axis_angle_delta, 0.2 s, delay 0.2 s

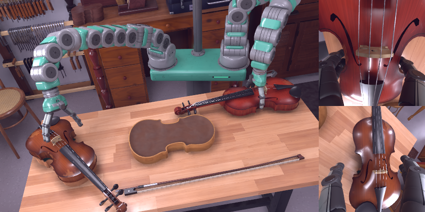R 817 -496 161, 40 16 -90, 79 -57 24, 126, tips 0 -75 145, 12 74 147, -12 73 147. L 453 292 37, 0 0 -100, 96 28 0, 119, tips 0 69 145, 12 -67 146, -12 -68 146. Camera 1527 83 969, -72 -17 -67, -14 98 -11

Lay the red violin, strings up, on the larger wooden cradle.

right position: 0.0 0.0 0.0; thumb: 0.0 0.1 0.0; index: 0.0 0.0 0.0; middle: 0.0 0.0 0.0
left position: 0.0 0.0 0.0; gripper: 10.1; thumb: 0.0 -2.9 0.4; index: 0.0 2.3 0.4; middle: 0.0 2.4 0.4
